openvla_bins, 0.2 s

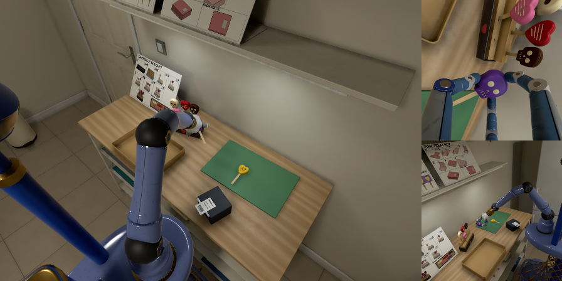R -74 -78 1220, 12 2 99, 56 -82 -5, 50, tips 0 -31 146, 29 17 146, -29 17 146. Base. Camera 1026, -1 -68 -74

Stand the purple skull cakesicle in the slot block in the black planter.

120 116 135 148 131 137 63 128 128 128 128 128 128 128 128 128 128 128 128
